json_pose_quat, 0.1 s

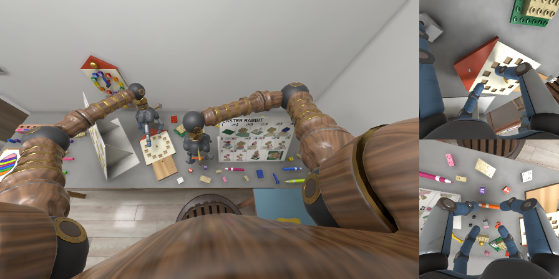R 416 -8 157, 0 0 -100, 69 72 0, 72, tips 0 -46 179, 46 0 179, 0 46 178, -46 0 179. L 663 266 65, -33 0 -94, -1 -100 0, 44, tips 0 32 179, 147 0 156, 0 -32 179, -146 0 157. Base. Camera 103 -11 856, 48 -9 -87, -18 -98 0
{"right": {"position": [0.416, -0.008, 0.157], "rotation": [0.001, -0.373, -0.928, 0.000], "gripper": 0.072, "thumb": [0.000, -0.046, 0.179], "index": [0.046, 0.000, 0.179], "middle": [0.000, 0.046, 0.178], "ring": [-0.046, 0.000, 0.179]}, "left": {"position": [0.663, 0.266, 0.065], "rotation": [0.000, 0.986, -0.007, -0.167], "gripper": 0.044, "thumb": [0.000, 0.032, 0.179], "index": [0.147, 0.000, 0.156], "middle": [0.000, -0.032, 0.179], "ring": [-0.146, 0.000, 0.157]}, "base": [0.000, 0.000, 0.000]}

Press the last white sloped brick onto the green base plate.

{"right": {"position": [0.417, -0.008, 0.157], "ring": [-0.046, 0.000, 0.178]}, "left": {"position": [0.656, 0.283, 0.063], "rotation": [-0.001, 0.985, -0.005, -0.173], "thumb": [0.000, 0.031, 0.179], "index": [0.145, 0.000, 0.158], "middle": [0.000, -0.031, 0.179], "ring": [-0.147, 0.000, 0.157]}}
